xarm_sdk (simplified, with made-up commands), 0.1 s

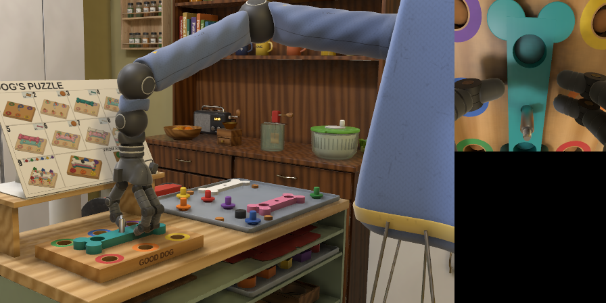R 729 171 935, -2 3 -100, -100 6 2, 55, tips 0 -39 163, 15 38 165, -15 38 165. Base. Camera -245 1116 1338, 58 -80 -15, -81 -59 1
arm.set_servo_cartesian([729.2, 171.2, 934.6, 178.8, 1.4, -93.6])
arm.set_gripper_position(305)
arm.move_thumb(0.0, -39.3, 163.5)
arm.move_index(15.2, 37.6, 164.6)
arm.move_middle(-15.2, 38.0, 164.7)
base.move(0.0, 0.0, 0.0)

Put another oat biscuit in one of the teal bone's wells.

arm.set_servo_cartesian([727.3, 147.2, 959.4, 178.7, 1.4, -92.6])
arm.set_gripper_position(258)
arm.move_thumb(0.0, -37.3, 163.5)
arm.move_index(15.2, 36.6, 164.6)
arm.move_middle(-15.2, 36.0, 164.7)
base.move(0.1, 0.0, 0.0)
